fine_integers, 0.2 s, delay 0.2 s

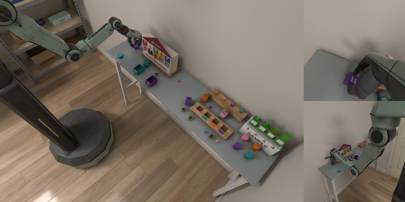R 728 -80 54, 1 -3 -100, 91 -42 2, 19, tips 20 29 148, 20 82 150, 8 53 78, -14 50 70. Base. Camera 31 -1012 1008, 37 41 -83, 72 -69 -2
72798,-7976,5429,26211,16839,-92,1932,1961,2896,14841,1998,8200,14968,822,5276,7784,-1351,4965,6996,0,0,0

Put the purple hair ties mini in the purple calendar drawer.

65975,-12323,6470,28538,12537,-191,443,2067,3848,14607,2073,7386,14788,821,5415,7596,-1350,5053,6761,2,0,-1
